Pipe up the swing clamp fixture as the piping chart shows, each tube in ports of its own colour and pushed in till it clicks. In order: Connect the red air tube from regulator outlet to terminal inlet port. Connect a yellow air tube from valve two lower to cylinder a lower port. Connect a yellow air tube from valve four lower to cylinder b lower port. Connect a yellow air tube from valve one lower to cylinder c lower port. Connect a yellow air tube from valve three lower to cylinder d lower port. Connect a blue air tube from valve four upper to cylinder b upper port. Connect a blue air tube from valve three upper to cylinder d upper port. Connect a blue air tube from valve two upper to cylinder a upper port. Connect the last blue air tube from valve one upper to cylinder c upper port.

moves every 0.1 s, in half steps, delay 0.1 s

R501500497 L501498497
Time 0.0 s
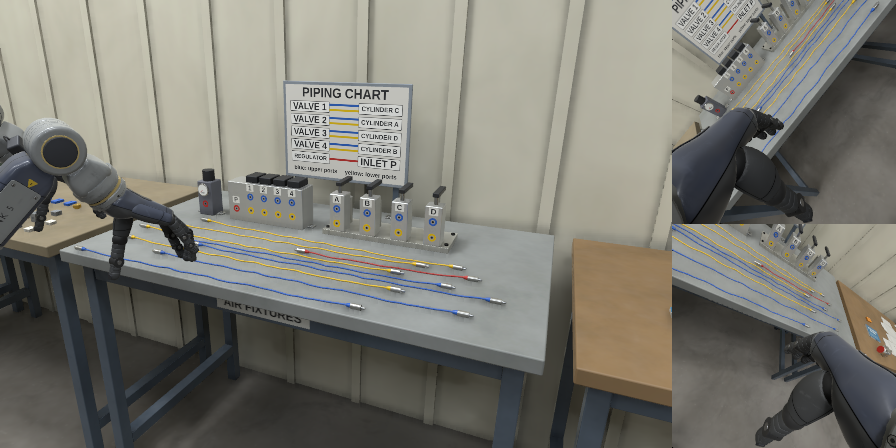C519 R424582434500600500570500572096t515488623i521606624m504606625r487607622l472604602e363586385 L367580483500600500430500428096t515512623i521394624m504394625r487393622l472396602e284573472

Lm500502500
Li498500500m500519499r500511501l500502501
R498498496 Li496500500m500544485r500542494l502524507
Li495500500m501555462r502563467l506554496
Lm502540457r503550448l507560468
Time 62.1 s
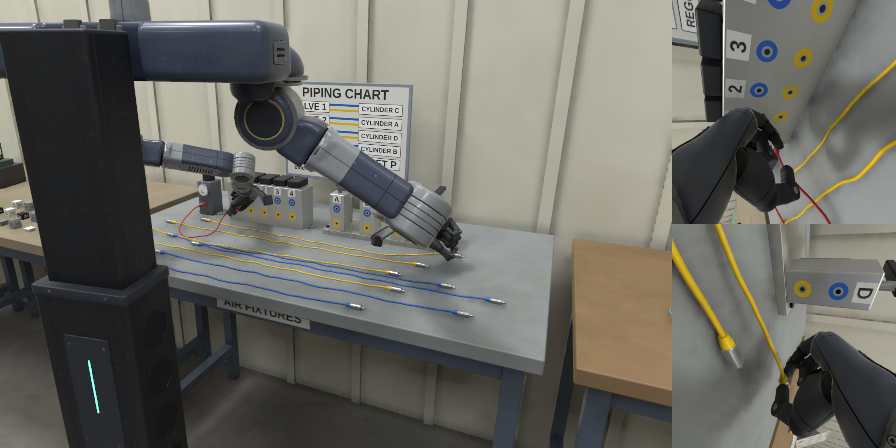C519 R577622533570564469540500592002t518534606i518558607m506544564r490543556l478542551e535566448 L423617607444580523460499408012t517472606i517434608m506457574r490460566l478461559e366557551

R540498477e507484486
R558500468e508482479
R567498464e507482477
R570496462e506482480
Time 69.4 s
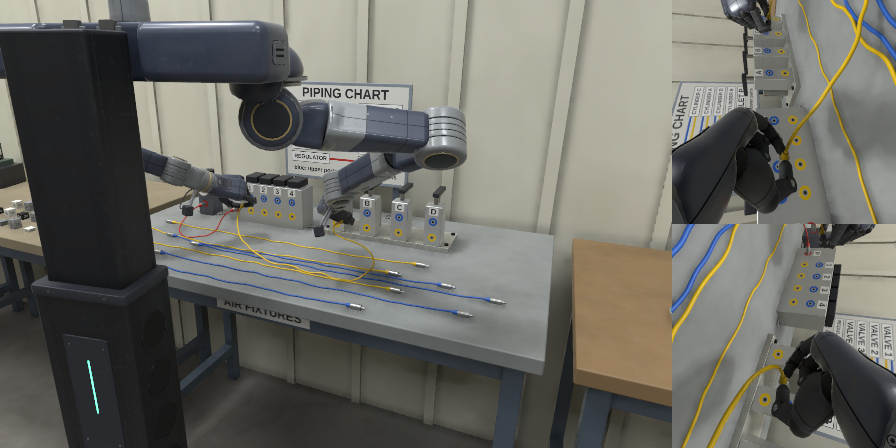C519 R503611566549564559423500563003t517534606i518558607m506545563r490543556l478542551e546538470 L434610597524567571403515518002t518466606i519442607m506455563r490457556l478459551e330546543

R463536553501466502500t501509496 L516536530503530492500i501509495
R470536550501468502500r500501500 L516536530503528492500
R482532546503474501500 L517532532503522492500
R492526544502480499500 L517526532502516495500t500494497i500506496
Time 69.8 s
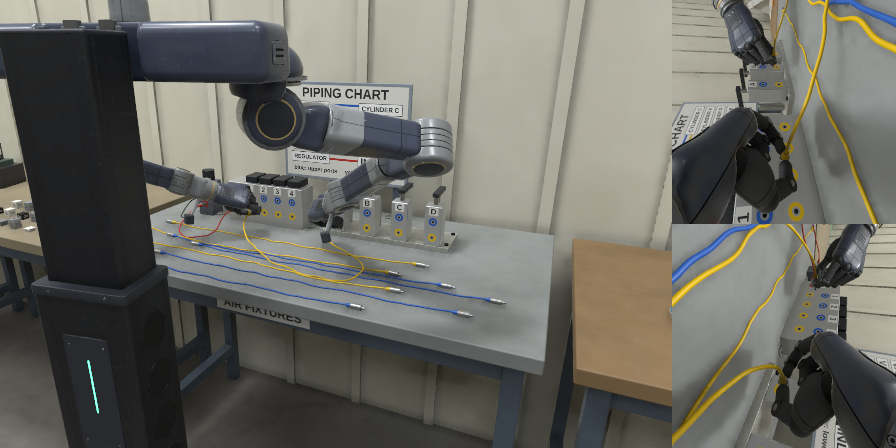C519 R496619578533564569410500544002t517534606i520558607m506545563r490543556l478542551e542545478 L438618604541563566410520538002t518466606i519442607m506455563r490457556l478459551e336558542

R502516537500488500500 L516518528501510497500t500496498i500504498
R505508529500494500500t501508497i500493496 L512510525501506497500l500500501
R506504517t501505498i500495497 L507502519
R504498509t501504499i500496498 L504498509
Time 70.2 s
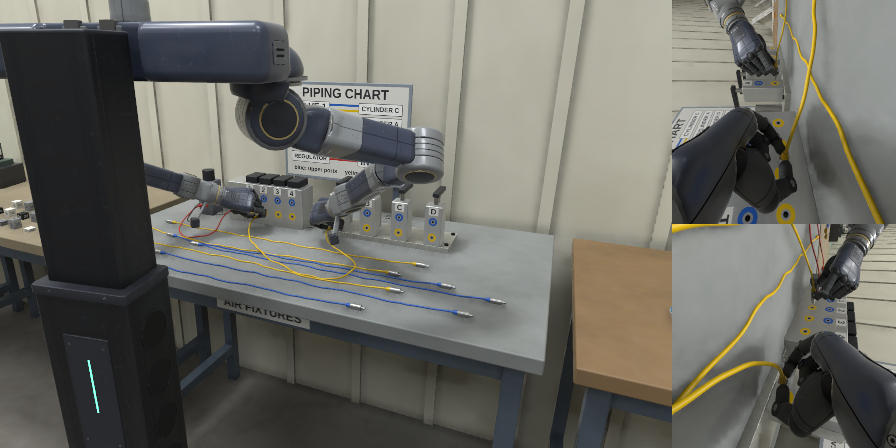C519 R497622585529564571408500538002t517534606i519558607m506545563r490543556l478542551e540548482 L441621610546562563412521543003t517466606i518442607m506455563r490457556l478459551e343561544

R502496504
Rm500500501l500500501
Rt501504498 L499498498
hold
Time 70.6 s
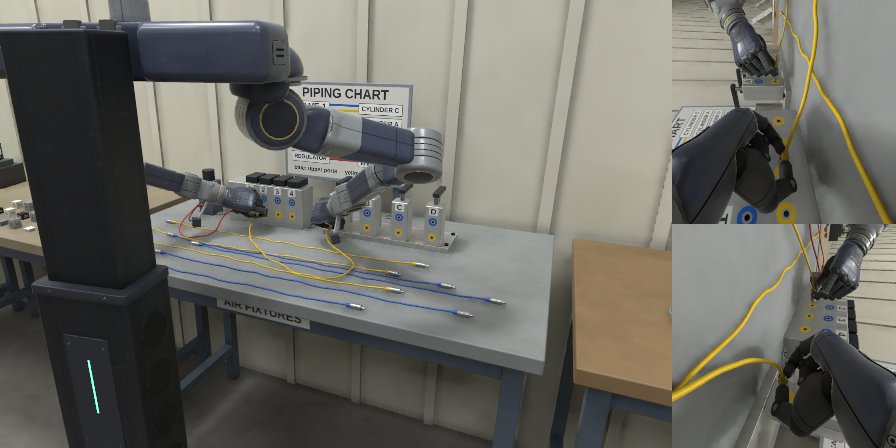C519 R497621586529564571408500538002t518534607i519558607m506545563r490543556l478542551e540548482 L442621611546562564412521543003t517466606i518442607m506455563r490457556l478459551e344561544

hold
R500498500496500502500 L500498500
R501498502495500503500 L502498504501500502500
R502498504 L503498505
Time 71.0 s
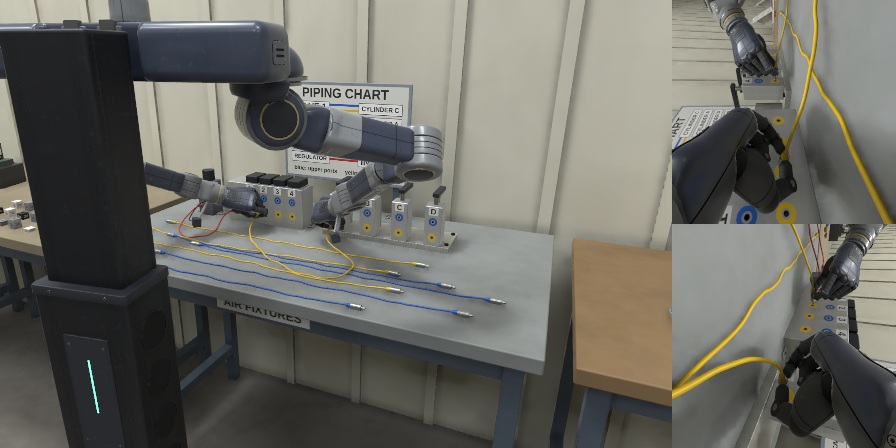C519 R497621586529566570408500538003t518534607i519558607m506545564r490543556l478542551e540546484 L442621611546562564412521543003t517466606i518442607m506455563r490457556l478459551e344561544

R503498505 L501500506
R503498505 L501498506
R503498505 L502498504
L502498504
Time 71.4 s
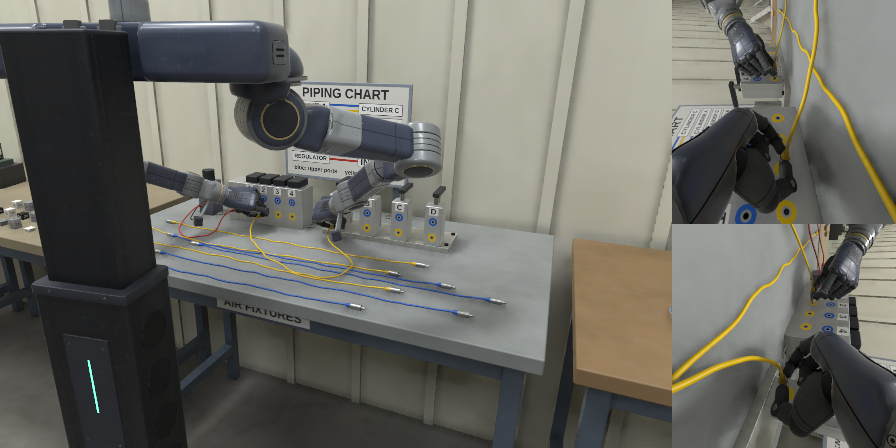C519 R498621588529566569408500538003t518534607i519558607m506545564r490543556l478542551e540546485 L442621613545562564412520543002t517466606i518442607m506455563r490457556l478459551e346561545

Lt500495498i501505497l501500500
Rr500499500l501500500 Lt500494498i501506497
Lt500495498
Rt500505498i501495497 Lt501494497
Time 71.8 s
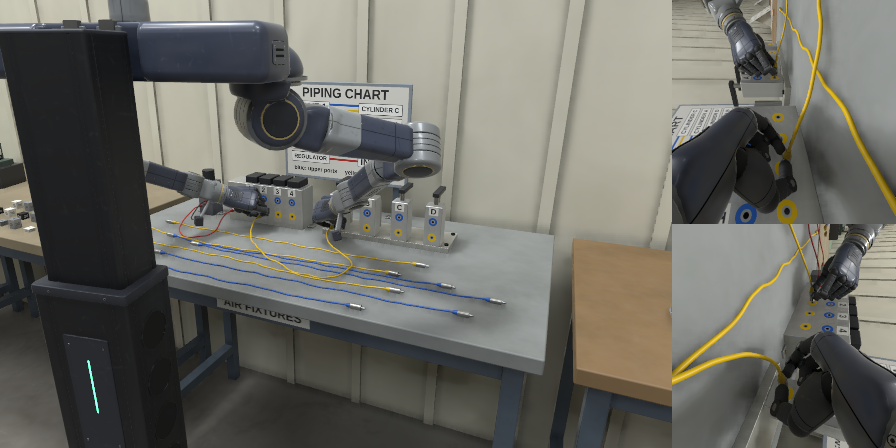C519 R498621588529566569408500538003t518534607i519558607m506545564r490543556l478542551e540546485 L443621613545562564412520543002t517466606i519443607m506455563r490457556l478458551e346561545

Rt500508497i501493496 Lt501491496i502508496
R500498500t501513493i502489493m500499501r500500501 L500498500t502485492i503513492m500501501r500500501
R501498502t501519489i503484489m500499500 L499496503r500499500
R504498505t502521487i503482487r500501500 L500496504t501488494i502510494m500500499
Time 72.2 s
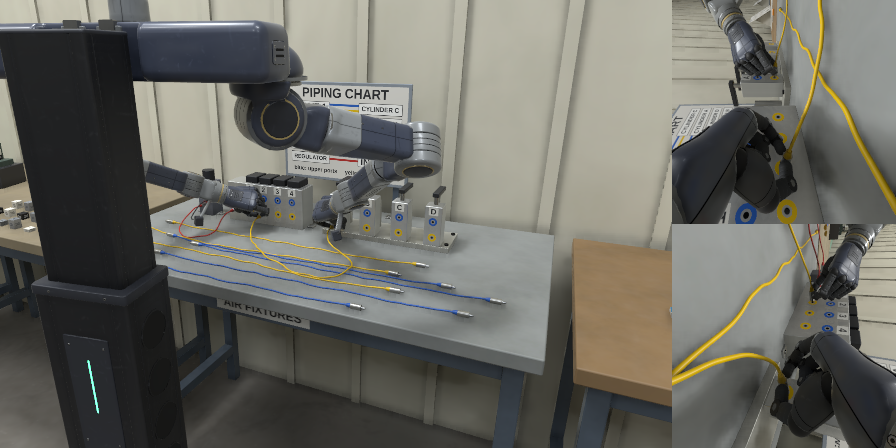C519 R498621588529566569408500538002t518534606i520557607m506545564r490543557l478542551e540546485 L442621613545562564412520543002t518466607i519443607m506455564r490457557l478458551e346561545

R505498506m500500499 L502498508t501486492i502511493r500500499
R507498510r500500499 L502500513t501484491i503513492
R510500511 L502500514t502482490i503515491
R510500511 L502500513t502480488i504516490
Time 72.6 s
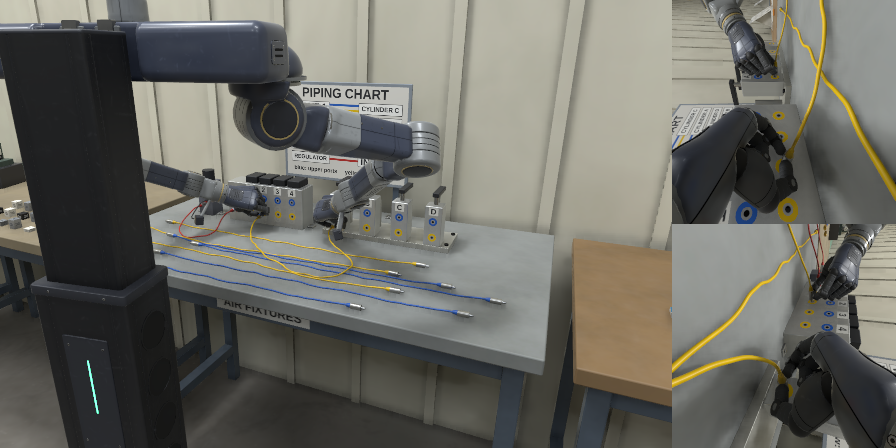C519 R499621589528566569407500538002t518534606i519557607m506545563r490543556l478542551e539546486 L443621614546562564412521543001t518466606i519443606m507455562r490457556l478459551e348561546

Rt501516491i502486491 Lt501484491i503513492
Rt500506497i500495497 Lt500494497i501505498
R505500506t500499500i500501500 L501500506t500501500i500499500
R502500504500500500500t499498500i499502500 L500500504t500503500i500498500
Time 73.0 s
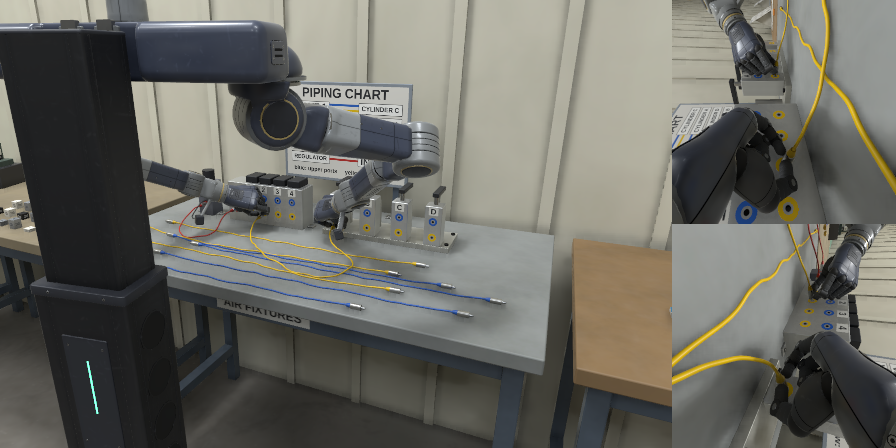C519 R499621589528566569408500538002t519534606i519557606m506545563r490543556l478542551e539546486 L443621615546562564412521543001t518466606i519443606m507455562r490457556l478459551e348560546

R500502500t500497501i500503501 L499500498t500504501i500497500
R495500494t500498500 L498500492t500503500
R493498486t500497500i500503500 L496498487500500500500t500502500i499497500
R491500471504504498500t500498500i500503500m500499503r500499502l500499501 L485500474500496500500i499497501m500501504r500501504l500501501
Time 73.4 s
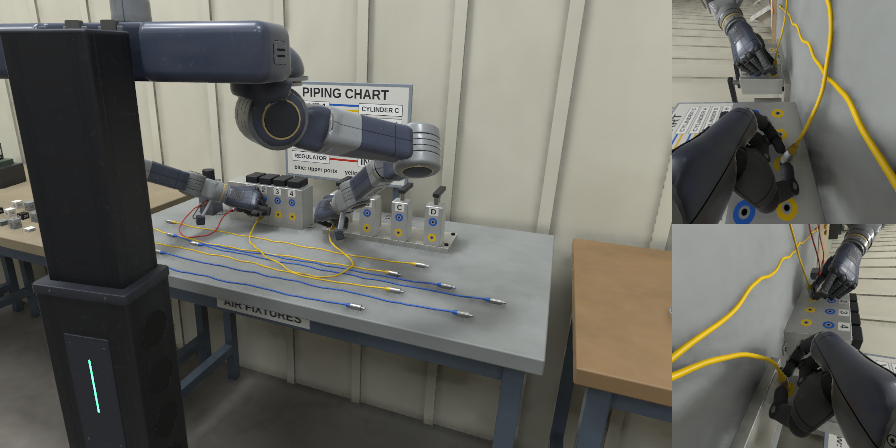C519 R499622589528566569408500538007t518531606i519561607m506545563r490543556l478542551e540546485 L443621614545562564412520543007t518469606i519440606m507455562r490457556l478459551e347561546

R488504461505506497500i499503500m500499505r500500503 L479504466498494501500i499497501m500502507r500501503l501502505
R492502473i499502501m500499507r500499503l500498505 L485504474498496501500m500501508r500503504l500501504
Rt499500500m500500506r500497504l500500504 Li500498501m500500506r500501505
Rm500500505r500497504l500499503 Lm500500505r500501505l500500502
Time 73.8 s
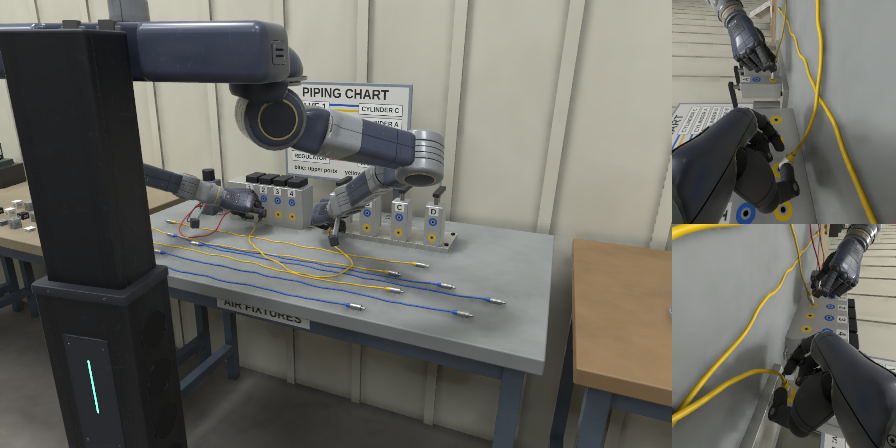C519 R498622584531564570409500541009t518530607i518564607m506543570r490541560l478540555e540549480 L440622609543563565410520540008t518470606i518437607m507457571r490460561l478460555e342561543

R498500501r500499503l501500502 Lm500500502r500500504
Rm500500502r500500502 Lm500500502
Rr500500502l500500502 Lr500500502l500500502
Rr500500502l500500502 L500496496
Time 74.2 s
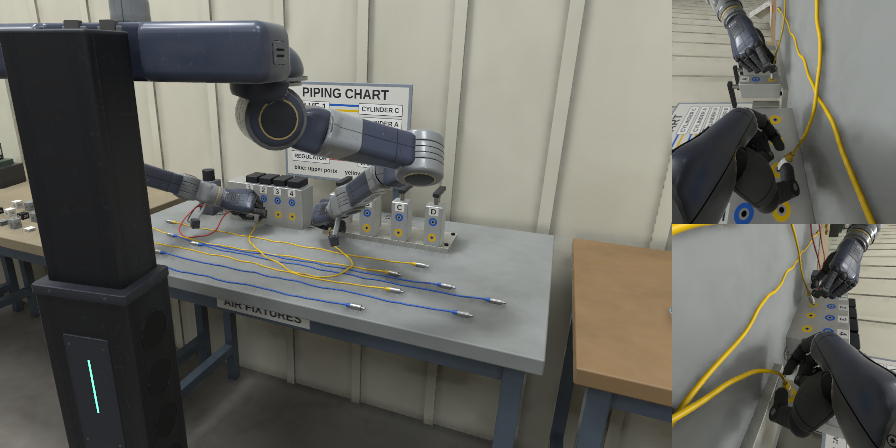C519 R498622584531564570409500540009t517530607i518564608m506543573r490539564l479540558e540549481 L440622610543563564411520540008t518470606i518436608m507457574r490460565l478460557e342561543

R500498496
Rr500501501 Ll501500501
Rr500501501
hold
Rl500499501 Ll500501501
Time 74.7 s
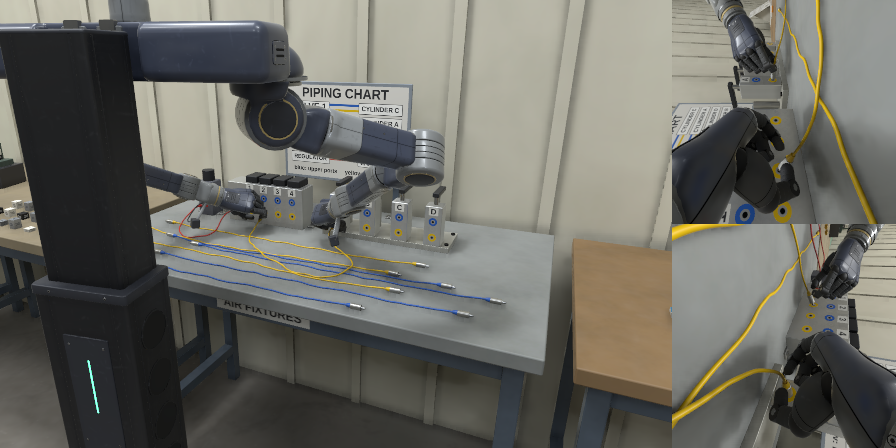C519 R498622584531564570409500540009t517530607i518564608m506543574r490540566l478540559e540549480 L440622610543563564411520540009t518470607i518436608m507457574r490460566l479460559e342561543

R496498495t500505500i500495500 L498498492t499495500i500505500
R489500490 L501498484
R487500491i500495500 L501498484i501505500
Rt500502500i500495500 Lt500498500i501505500
Ri501495500 Li500505500
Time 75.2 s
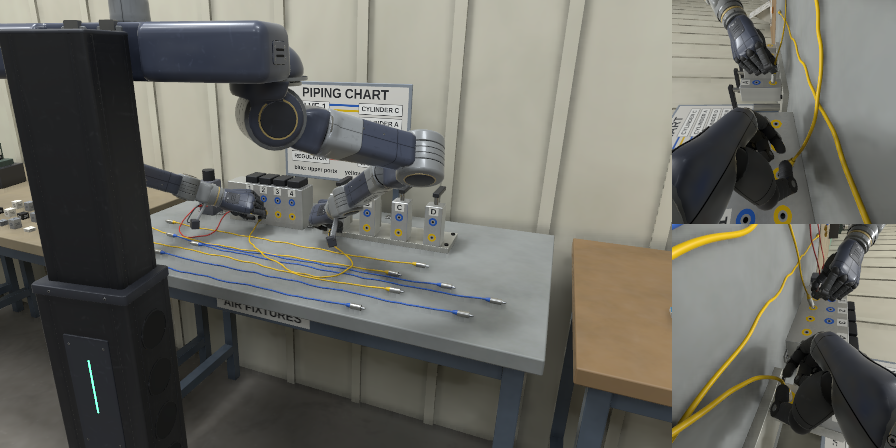C519 R496622583531564570409500540002t517535607i518559608m506543574r490540566l478539560e540549480 L440622607543563565410520540001t517465607i519441608m507457574r490460566l478461560e341561543

Rt500502500i501495500 Lt500499500i500505500
R500498500t500503500i501495500 L501498502t500498500i500505500
R503498505t500503500i500495500 L503498505t500497500
R504496509t500503500i500495499 L502496508t500497500
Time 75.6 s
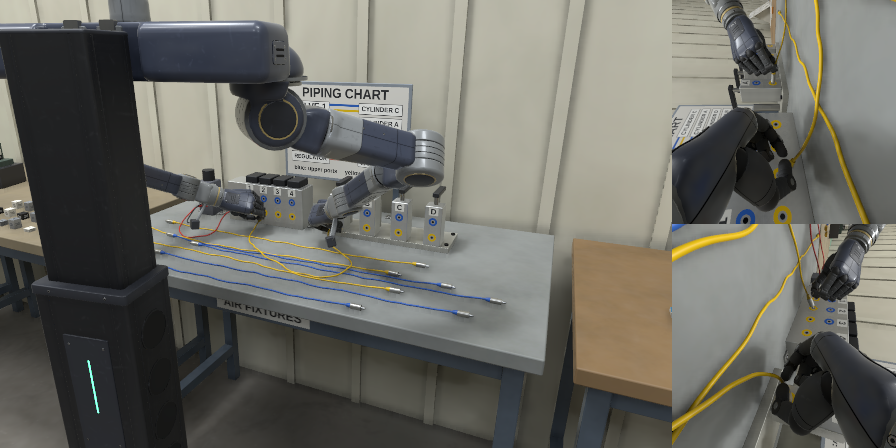C519 R496622583531565570408500540000t517537607i519553608m506543574r490540566l478539560e540549481 L441622608543563564411520540000t517463607i519447608m507457574r490460566l478461560e341561543

R507494510t500504499i501495498 L501496511t500496500
R510494513t500504498l501500499 L502496510t500495499i500501499
R513496514t501512493i502489493m500500498r500500498l501501498 L502496510t501498498i501503498
R514496515t502519487i503483487m500500497r500500497l501500497 L502498510t501497497i501505497m500500497r500500497l501500497
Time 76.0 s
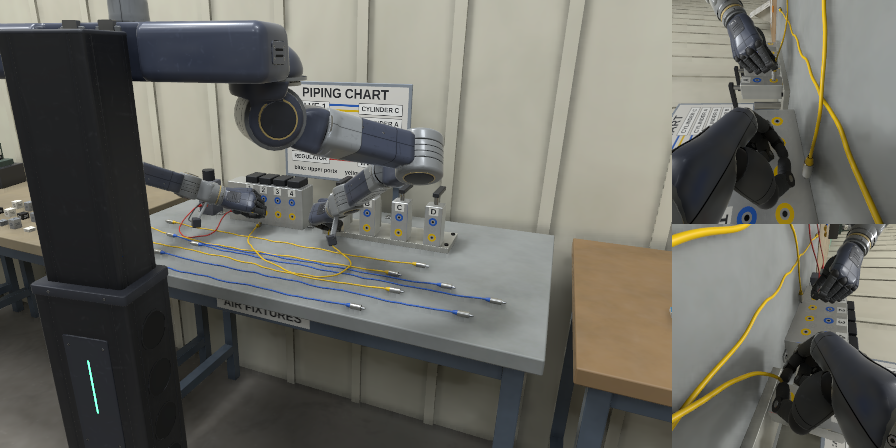C519 R496622584530565570408499540000t518538606i520550607m506543574r490540566l479539559e540548482 L441621610543563564411520540000t517460607i519448608m507457574r490460566l478461560e343561544

R516496515t503521486i504482486m500500497l501500497 L500500509t501499498i501504498
R516496515m500500497r500500497l501500497 L502500508t500498499m500500497r500500497
R513496518i504483487m500500497r500500497 L504498505m500500497r500500497l500499498
R513496518m500500497l500500498 L504498503i500502499r500499498
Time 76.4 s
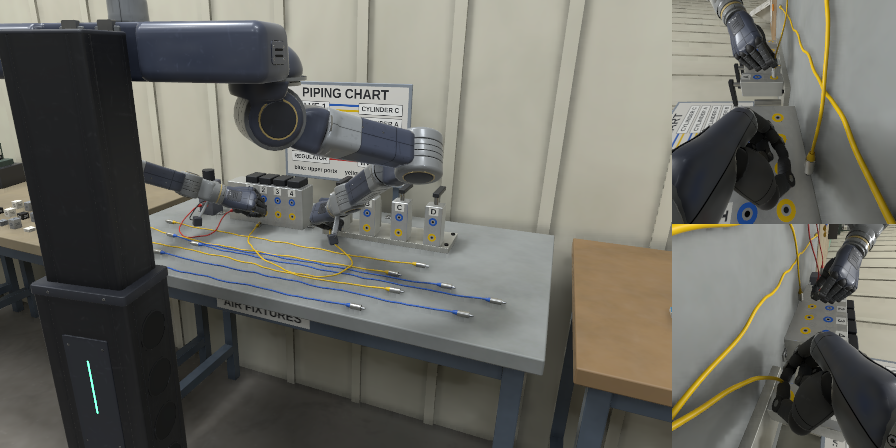C519 R497621585530565570408499540000t518538605i520550606m506543570r491540562l480539556e540548482 L442621612543563564411520540000t518461606i520449608m507457571r490460563l479461557e345560545

R511498515m500500497r499500497l500500498 L500500504r500499498
R515496513m500500497l500500498 Ll500499499
Rt503520488m500500497r500501497l500501498 Lt500498499
Rm500500497
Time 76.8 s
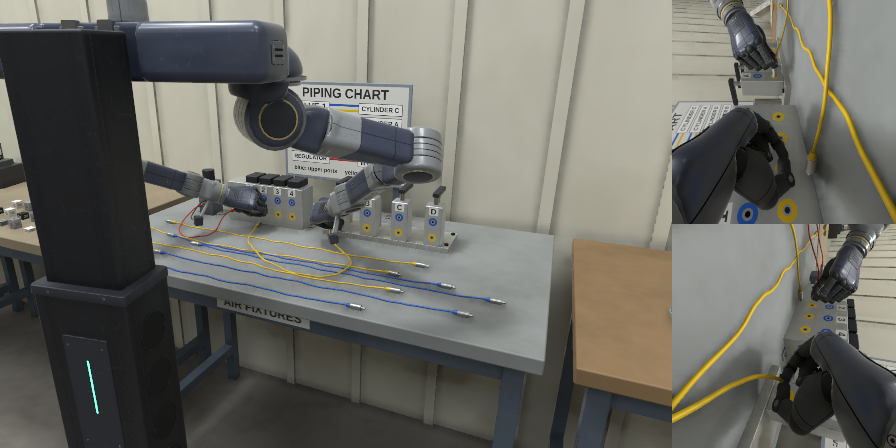C519 R497621585530565570408499540000t518538605i520550606m507543566r490540559l479539553e540548483 L442621612543563564411520540000t517461606i519449608m507457569r490459561l478460555e345560545

Rm500501498r500501498l500501499
R515496513r499501499l500501499
Rm500501499r499501499 Lt500499499
Rr500501499l500501499 L501500502i500501499
Rr500501499 L502502504
Rr500501499
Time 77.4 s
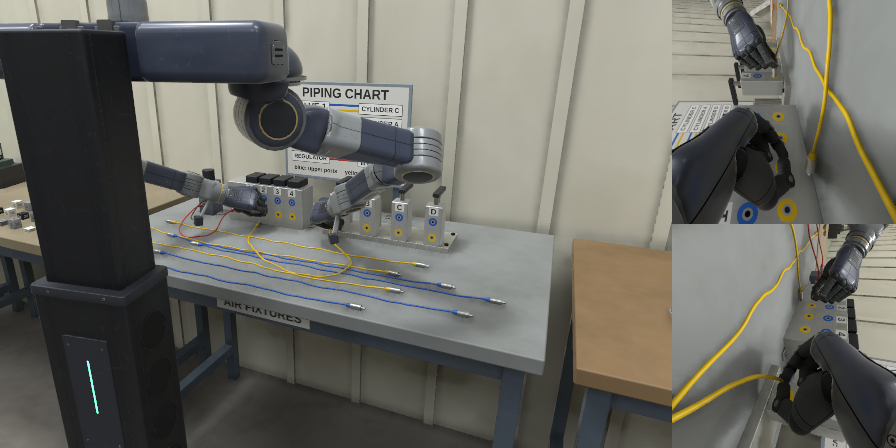C519 R497621585530565570408499540000t518538605i520550606m507545563r490542556l478541551e540548483 L442621613543563565411520540000t517461606i519449608m507457569r490459561l478459555e346560545

hold
L500500500
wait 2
L499500498t501500500i500499500r500500501l501501501
L498500496t500505500i499493500m500500502r500500502l501501503
L498498496t500509501i499488500m499500505r500499503l500501504
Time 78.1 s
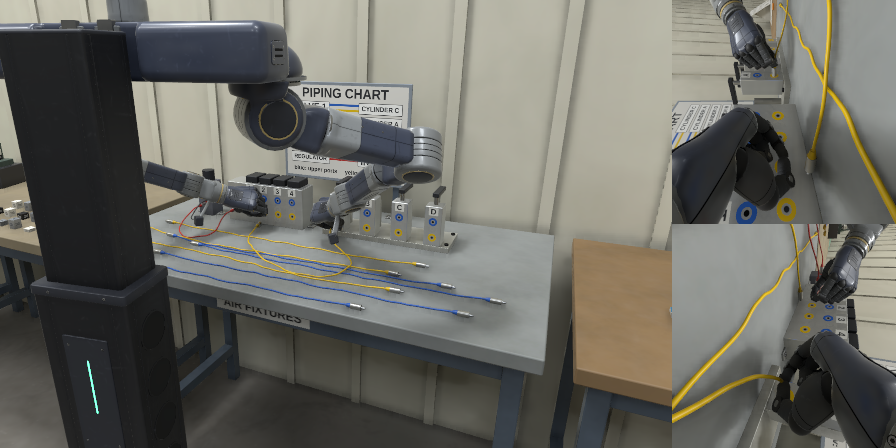C519 R497621585530565570408499540000t518538605i520550606m507545563r490543556l478542551e540548483 L442621613543563565411520540000t518462606i519447607m507457569r490459562l479460556e345561545

L498498496t500509502i499489501m499500505r500500503
L497500495t500505500i499493500m500500502
L496500495t500502500i499497500m500500501
L494504492r500501501
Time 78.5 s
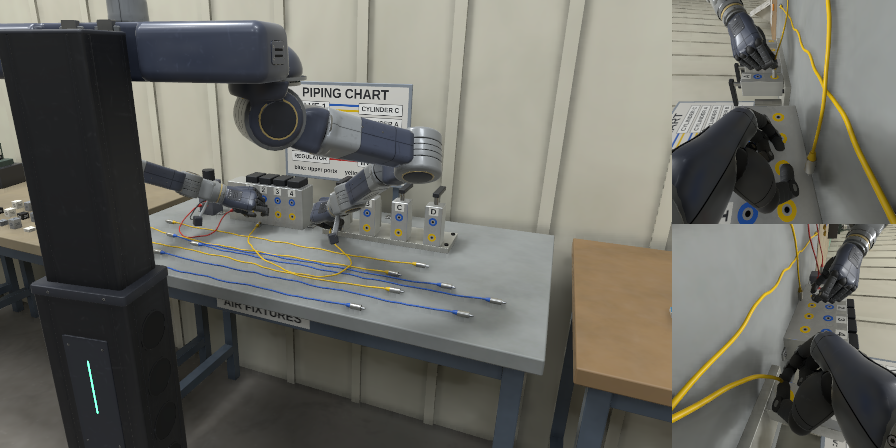C519 R497621585530565570408499540000t518538605i520550606m507545563r490543556l478542551e540548483 L441621612543563565410520540009t517470606i518436608m506457573r490459565l478461559e344560545

L493508486
L496508487
hold
hold
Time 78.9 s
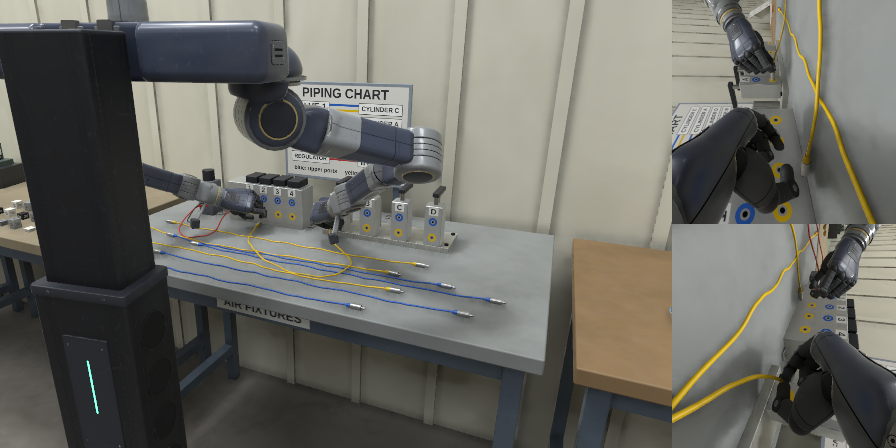C519 R497621585530565570408499540000t518538605i520550606m507545563r490543556l478542551e540548483 L440622609543563565411520540009t517470607i518435608m506457574r490460566l478461559e342561543

hold
R514496511t502519489i503484489 Lt500502500i500498500
R511496510t501510495i501494495m500499504r500500503l501499502
R509496505t500497501i499509501r500499504l500499504 L499500498
R504496500t499491501i497516502m500499509r500498508l501498507 L498496496
R498488492t499487503i496517503m500500506r500499504l501498506 L495488494i500501500
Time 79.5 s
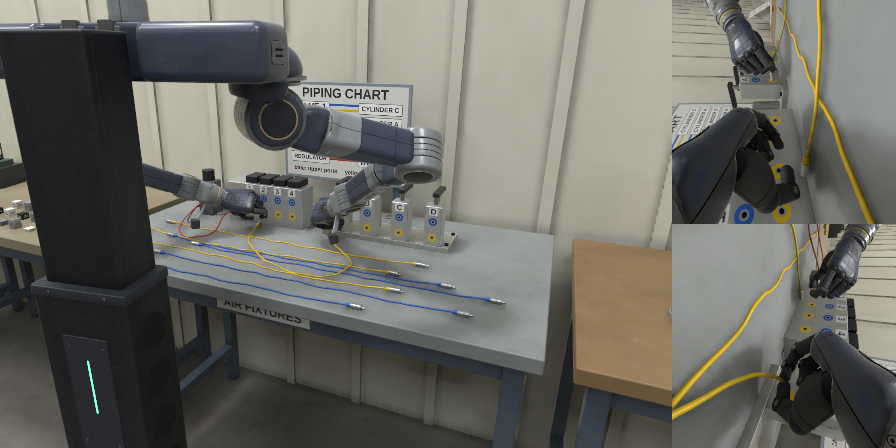C519 R497621585530565570408499540000t519538605i520554606m507544566r490542559l478541554e540548482 L440622609543563564411520540012t517472607i518433608m506457574r490460566l478461559e342561543

R493478481t498488502m500500506l500499504 L490478487
R493464466t499496500i499503500r500500502l500500502 L479464479
R496454455i500499500 L469452473
R499446443t500502500r500500502 L458444467
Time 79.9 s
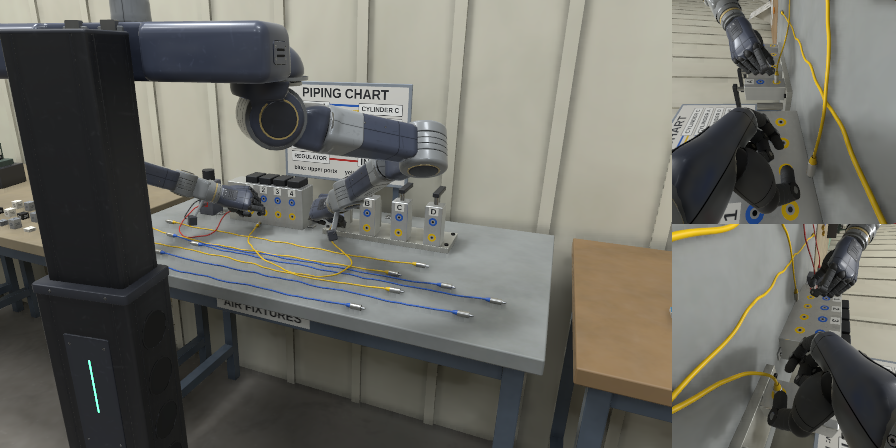C519 R497616581531564570408500540014t517526606i517568608m507543574r490541564l478539559e543541479 L437617607543563565410520540012t517472607i518434608m506457574r490460566l478461559e334556542

R507442435r500500502 L451440461
R509442427r500499501 L443440459
R509442425 L440440458
R507448430 L443446460
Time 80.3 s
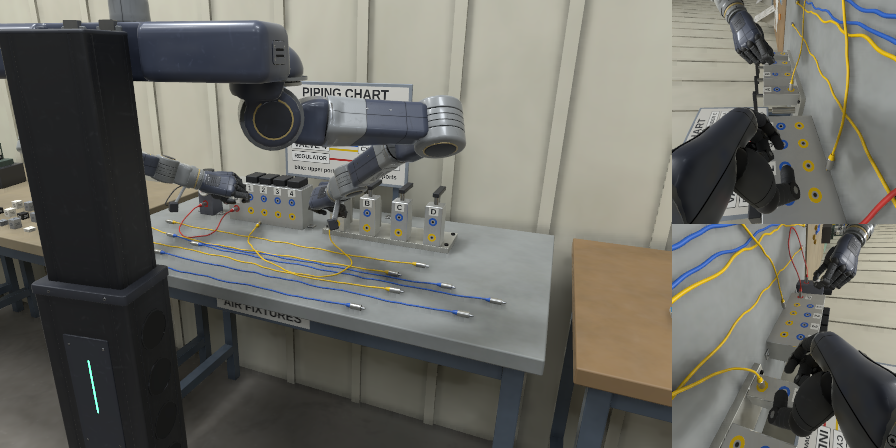C519 R498603566531564570409500541012t517528607i517566608m507543574r490540566l479539559e547528465 L426604598543563565410520540012t517472607i518434608m506457574r490460566l478461559e320545536

R507458439 L451456468
R504470458 L467468478
R503480474 L480480485
R503490488 L490490494
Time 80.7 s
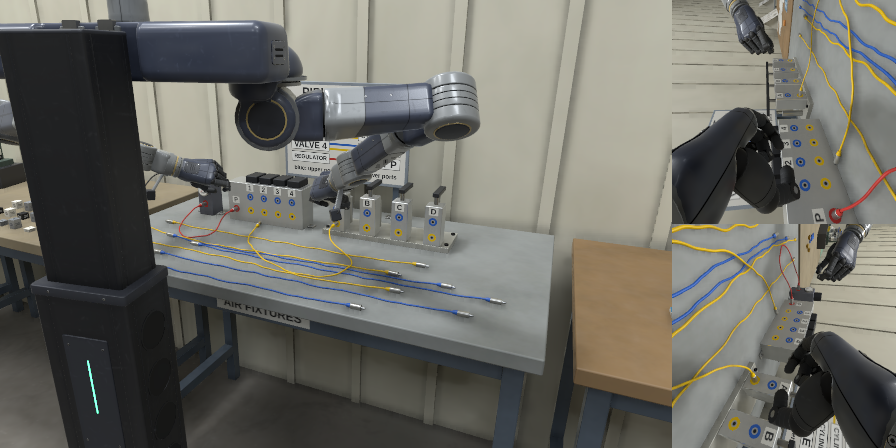C519 R499595555531564570409500540012t517528607i517566608m507543574r490540566l479539559e547521455 L417595592543563565410520540012t517472607i518434608m506457574r490460566l478461559e313538530

L496496497
hold
hold
hold
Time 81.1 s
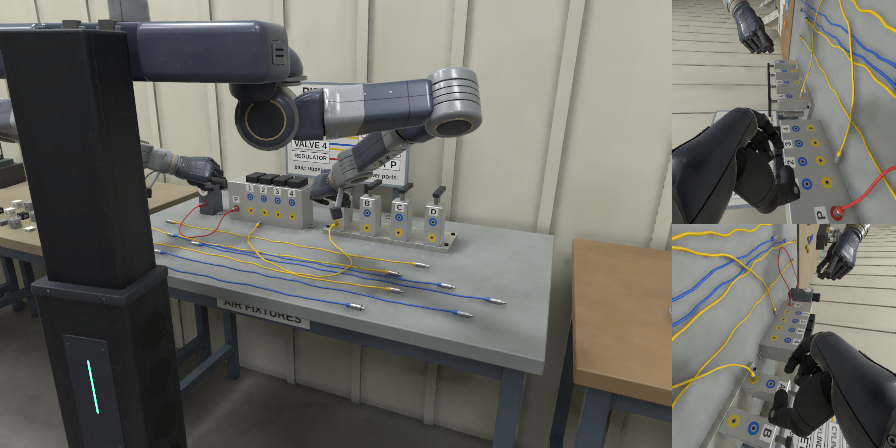C519 R499594554531564570409500540012t517528607i517566608m507543574r490540566l479539559e547520454 L416594592543563564411520540012t517472607i518434608m506457574r490460566l478461559e312538529

hold
R500500500 L499498498
hold
L499498498
R501498497
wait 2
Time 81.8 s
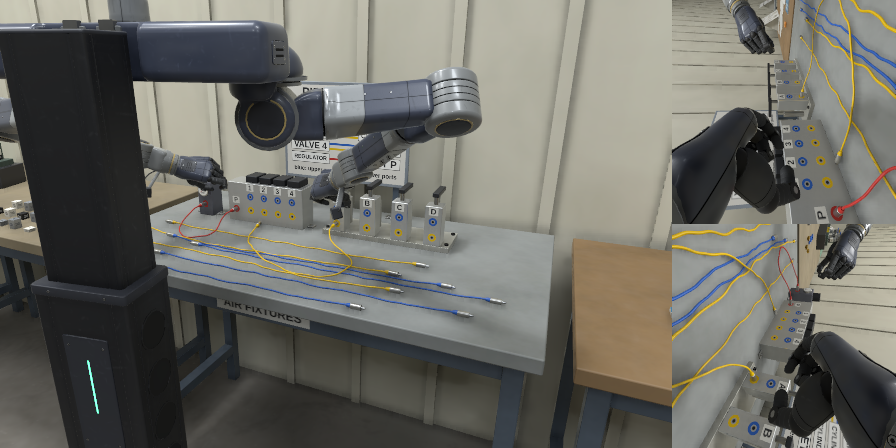C519 R500594554531564570409500540012t517528607i517566608m507543574r490540566l479539559e547520454 L416594592543563564411520540012t517472607i518434608m506457574r490460566l478461559e312537529

L506506504500496500500
L516516510499492498500
L531528518497486499500
L542540524497480504500
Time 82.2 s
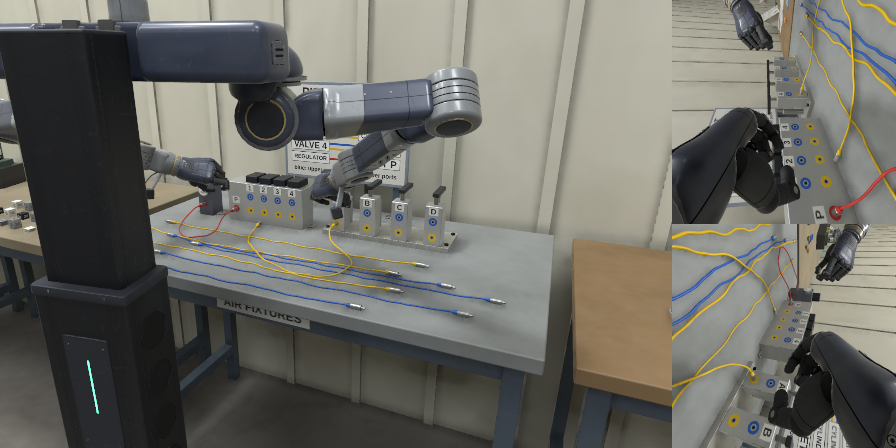C519 R500594554531564570409500540012t517528607i517566608m507543574r490540566l479539559e547520454 L418597594541563566409521536012t517472607i518434608m506457574r490460566l478461559e315541532

L550548521494478510500
L552552517491478513500
L550550521488478517500
L545546525485482520500
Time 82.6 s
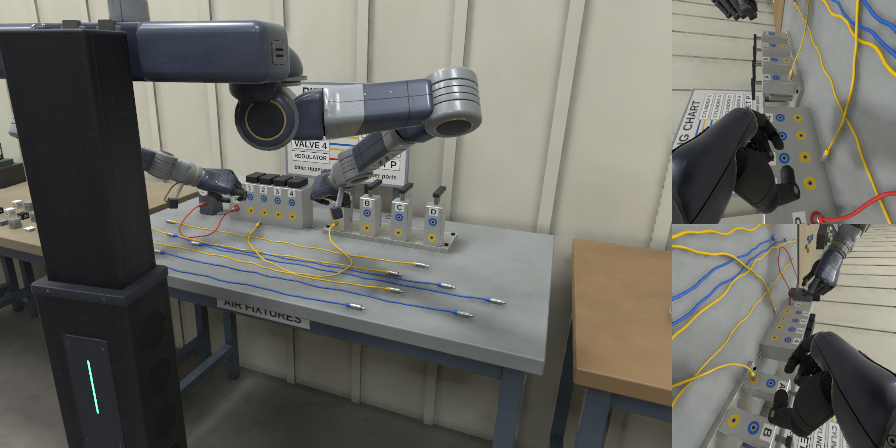C519 R500594554531564570409500540012t517528607i517566608m507543574r490540566l479539559e547520454 L429608599525570567403515519012t517472607i518434608m506457574r490460566l478461559e330538545

L541536534486486522500
L534526539489488519500
L524514533493492512500
L516506524494496507500
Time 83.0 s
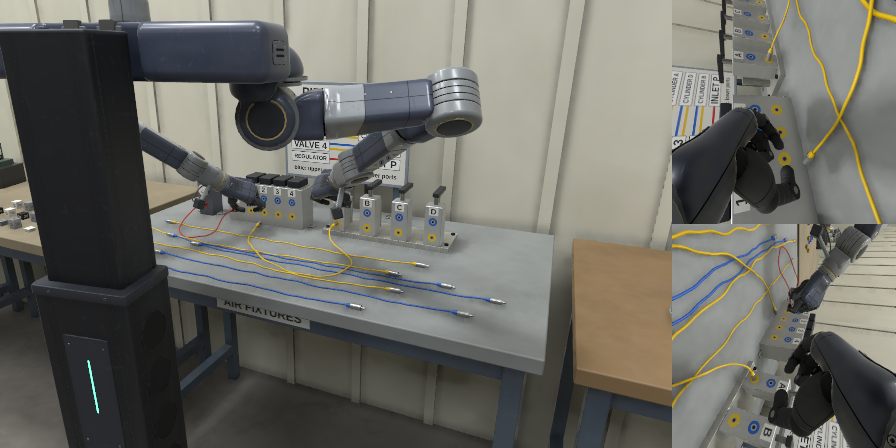C519 R500594554531565570409500540012t517528607i517566608m507543574r490540566l479539559e547520454 L436616606507579562400502508012t517472607i518434608m506457574r490460566l478461559e352526556

L506502513
hold
hold
hold
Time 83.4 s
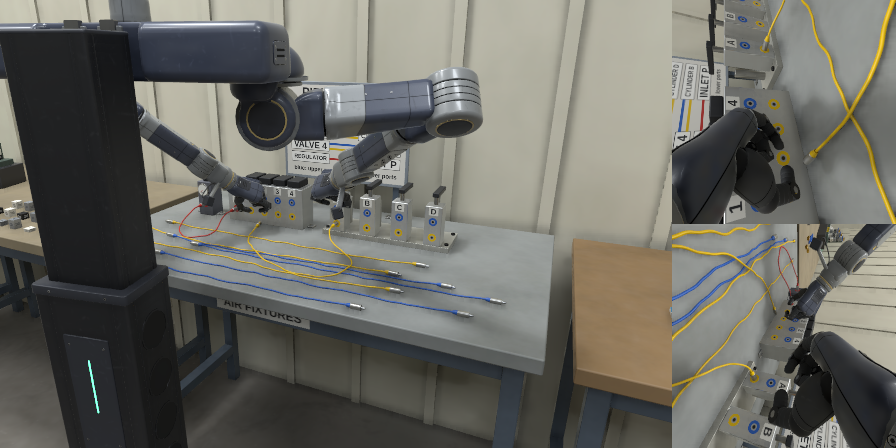C519 R500594554531564570409500540012t517528607i517566608m507543574r490540566l479539559e547520454 L438617609505580560400500507012t517472607i518434608m506457574r490460566l478461559e356524557

L499512503509502500500
L501526506515502499500
L502540510523504498500
L503548512528504498500
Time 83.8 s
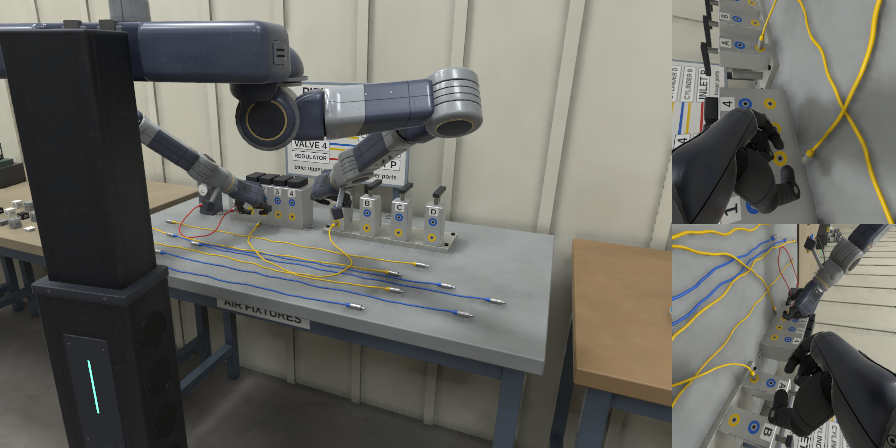C519 R500594554531565570409499540012t517528607i517566608m507543574r490540566l479539559e547520454 L438621610506575566400500509012t517472607i518434608m506457574r490460566l478461559e352536555

L500544509523502498500
L498532505515502499500
L499518503
L501510497502500499500
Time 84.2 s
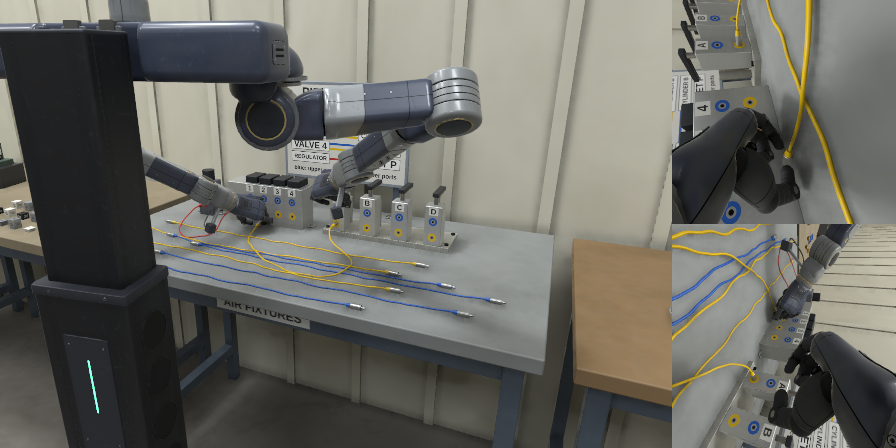C519 R500594554531564570409500540012t517528607i517566608m507543574r490540566l479539559e547520454 L439629613507565576401499510012t517472607i518434608m506457574r490460566l478461559e350553550

hold
hold
Lt501496500i501504500
Lt501495500i501505500
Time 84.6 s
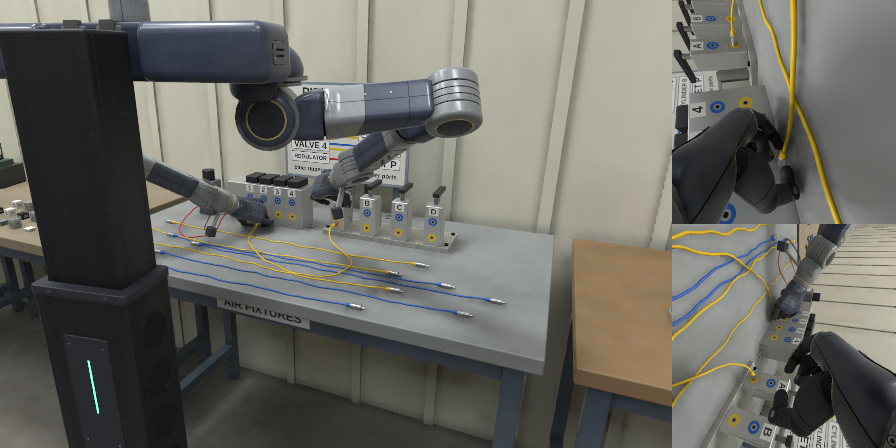C519 R500594554531564570409500540012t517528607i517566608m507543574r490540566l479539559e547520454 L439630613508564576401499510012t517472606i517434608m506457574r490460566l478461559e349554549

hold
Li500505500
Lt500498500i500505500
Li500505500
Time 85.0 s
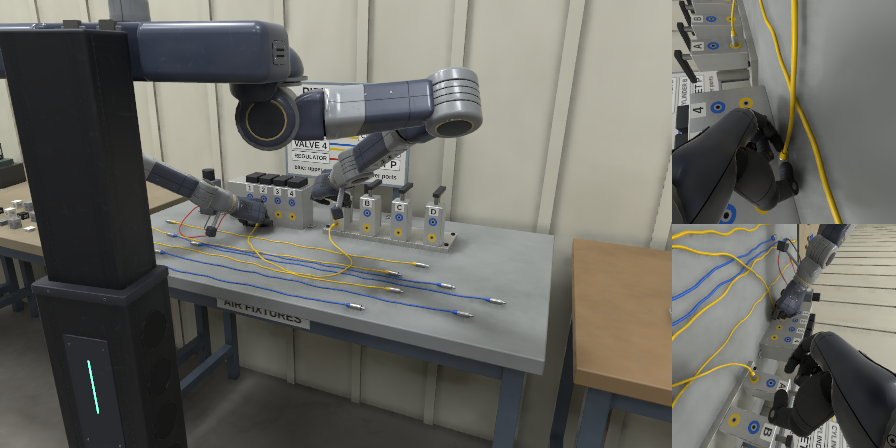C519 R500594554531564570409500540012t517528607i517566608m507543574r490540566l479539559e547520454 L439630613508564576401500510004t517467606i518439608m506457574r490460566l478461559e349554549

Lt500498500i501505500
Lt500500499i500502499
Lt501497497i501504497m500500499r500500499l501500499
Lt501493496i501507495m500500497r500500497l501500497
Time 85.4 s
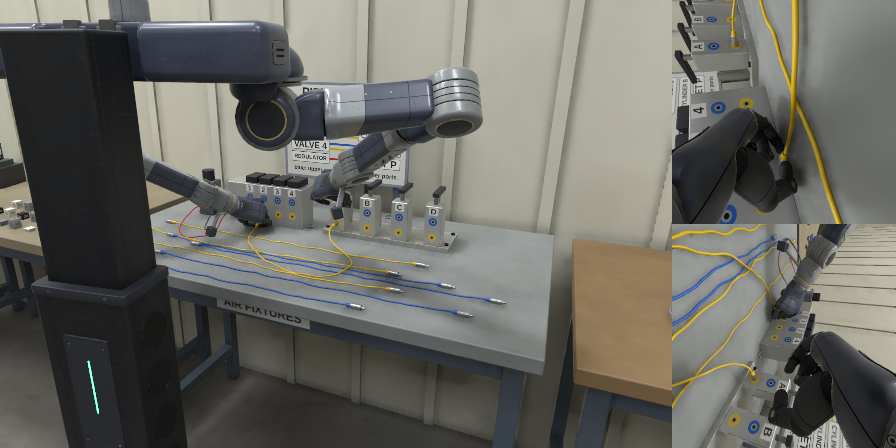C519 R500594554531564570409500540012t517528607i517566608m507543574r490540566l479539559e547520454 L439630613508564576401500510003t517467606i518442608m506457574r490460566l478461559e349554549

Lt501492497i502508496
L496496497t501492497i502509496m500500497r500500497l501500497
L496490497m500500497r500500497
L498478496t501493497i501508496m500500497l500500498
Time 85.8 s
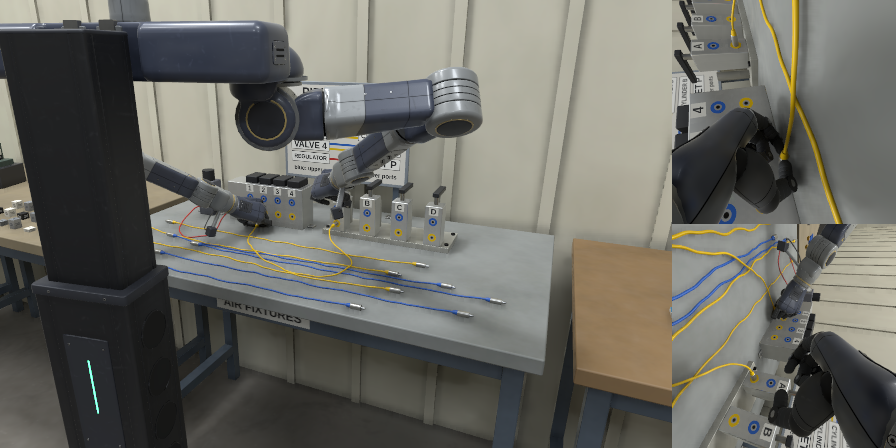C519 R500594554531564570409500540012t517528607i517566608m507543574r490540566l479539559e547520454 L439629613508564576401500510001t518466606i519442608m506457570r490460562l479461556e349553550

L498466492t500496498i500505497m500500497r500500497l500500498
L497462488t500497499i500504498m500500497l500500498
L497468488m500500497r500499498l500499498
L499482494
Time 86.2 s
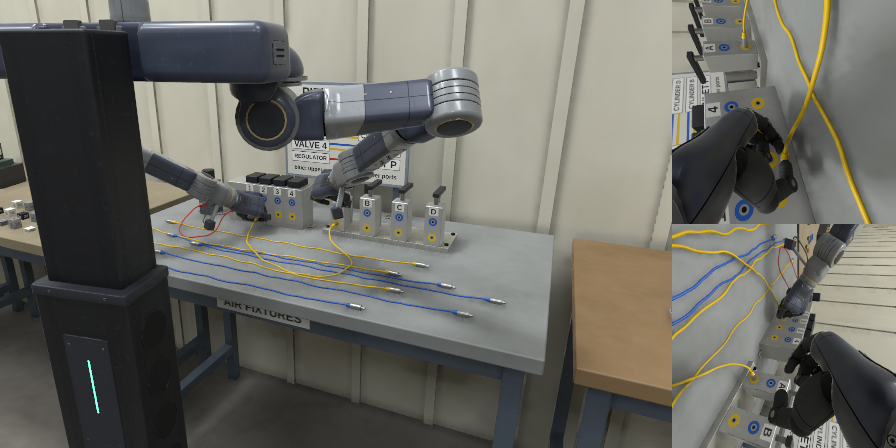C519 R500594554531564570409500540012t517528607i517566608m507543574r490540566l479539559e547520454 L439623611508564576401500510001t518466606i518442608m506457566r491460559l479461553e348546552

Lm500499498r499499499l500499499
L499498498
hold
Lr500499499l500499500
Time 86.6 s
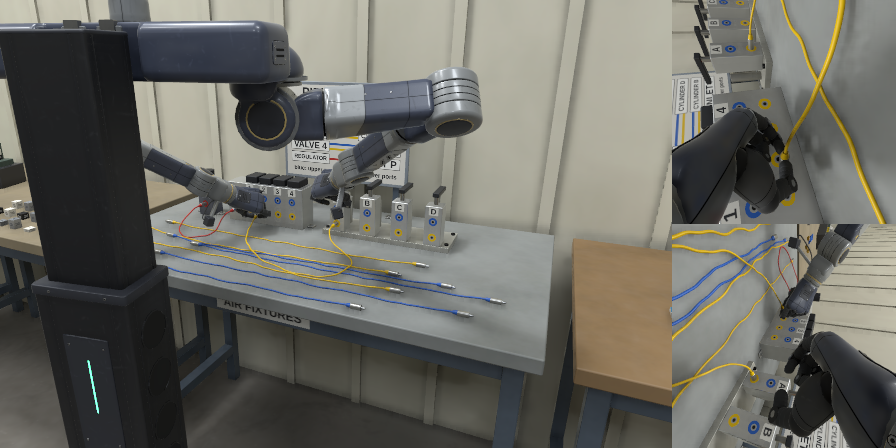C519 R500594554531565570409500540012t517528607i517566608m507543574r490540566l479539559e547520454 L439621611508564576401500510002t518466606i518442608m506456564r490459558l479459552e348545552

L498498496501504497500
L497496493500508496500
L495496489498512492500
L496496487497518488500
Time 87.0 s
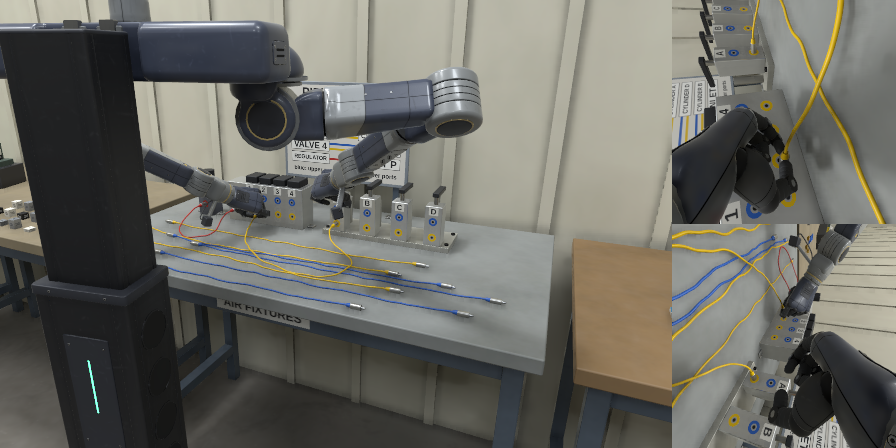C519 R500594554531564570409500540012t517528607i517566608m507543574r490540566l479539559e547520454 L439621610514564575401503516002t518466606i518442608m506456564r490458557l478458552e344548550

L494496483496522487500
L494494483495526485500i501505497r500499499
L495496485497526484500i501504498e483554464
L498498490498522486500i501505497e498550472
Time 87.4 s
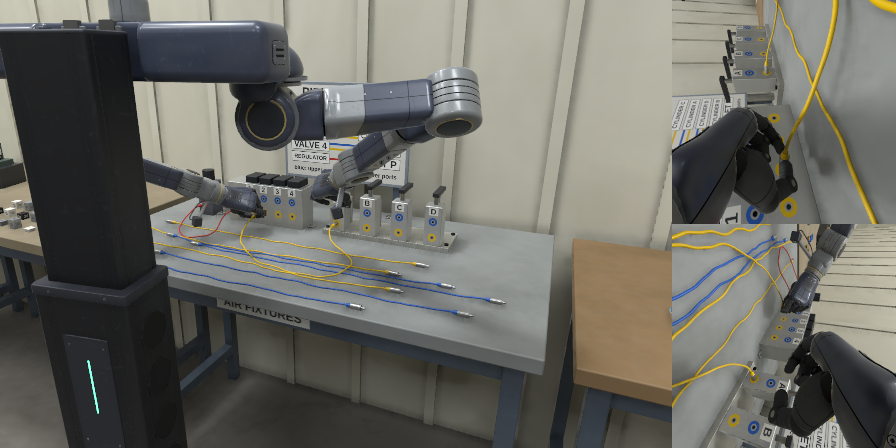C519 R500594554531564570409500540012t517528607i517566608m507543574r490540566l479539559e547520454 L439620606534564569407514533002t518466606i519442608m506456564r490458557l478458552e338558543

L503500501497518488500t500495498i501506497m500499499l500500499
L505502511498512492500t500497499i501504498
L508504516500506496500
L510504517499502498500
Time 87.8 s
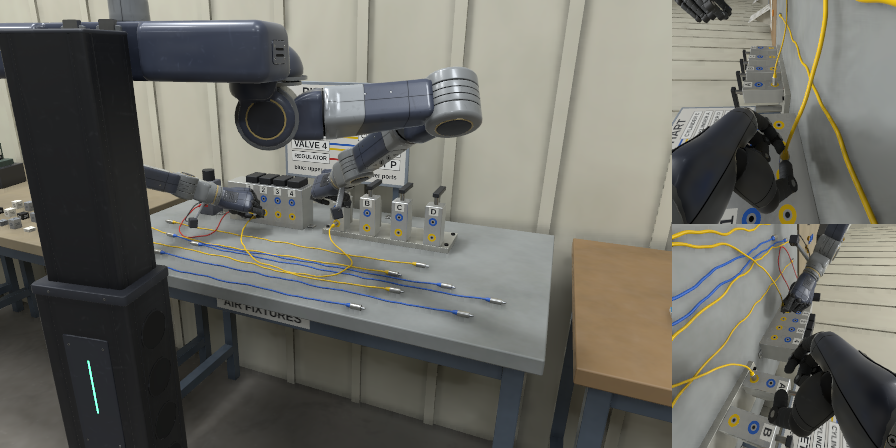C519 R500594554531564570409500540012t517528607i517566608m507543574r490540566l479539559e547520454 L440621608545562564412521542002t518466606i519442608m506455563r490457556l478458551e341564541

L507500514m500500501
L502498510
hold
hold
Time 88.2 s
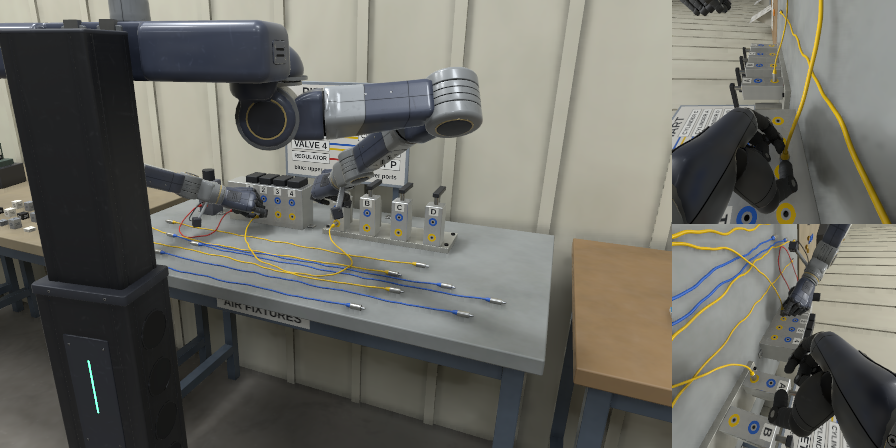C519 R500594554531564570409500540012t517528607i517566608m507543574r490540566l479539559e547520454 L442621611545562564412521542002t518466606i519442608m506455564r490457556l478458551e344564542

L499498498
Lt499496499i500505498l501500501
hold
L500498500500502500500
L502498504498502501500
